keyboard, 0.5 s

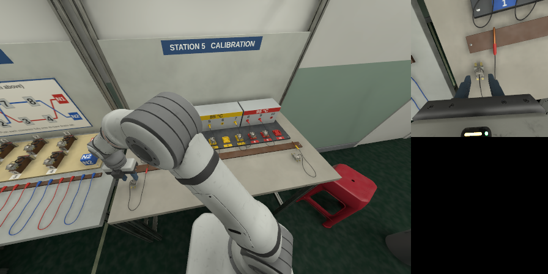R -342 578 297, 0 100 0, 100 0 5, 40. Base. Head 5 46. Camera 637, 0 72 69, 100 0 0

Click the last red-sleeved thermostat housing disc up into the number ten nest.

> f30 s1 q1
